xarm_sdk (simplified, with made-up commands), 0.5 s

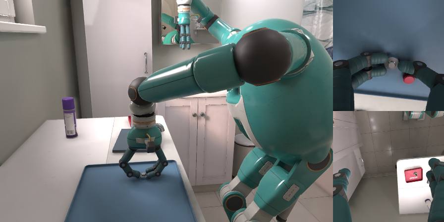R 275 -343 329, 0 0 -100, 0 100 0, 126, tips 0 -75 146, 12 74 147, -12 74 147. L 471 294 9, 0 -1 -100, 99 15 0, 15, tips 0 23 130, 12 -9 132, -12 -10 131. Base. Camera 469 931 374, -8 -96 -28, -100 9 0
right.set_servo_cartesian([275.0, -343.1, 329.2, -180.0, 0.1, 179.9])
right.set_gripper_position(850)
right.move_thumb(0.0, -74.9, 145.6)
right.move_index(11.5, 73.6, 146.7)
right.move_middle(-11.5, 73.6, 146.7)
left.set_servo_cartesian([471.3, 294.4, 9.4, -179.9, 0.6, 98.5])
left.set_gripper_position(101)
left.move_thumb(0.0, 22.7, 130.2)
left.move_index(11.5, -8.9, 131.6)
left.move_middle(-11.5, -9.9, 131.1)
base.move(0.0, 0.0, 0.0)

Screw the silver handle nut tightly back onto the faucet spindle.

right.set_servo_cartesian([275.0, -343.0, 329.1, -180.0, 0.1, 179.9])
left.set_servo_cartesian([471.5, 282.4, 39.4, -179.9, 0.6, 108.8])
left.set_gripper_position(0)
left.move_thumb(0.0, 12.3, 126.7)
left.move_index(11.5, -4.1, 127.9)
left.move_middle(-11.5, -4.9, 127.7)
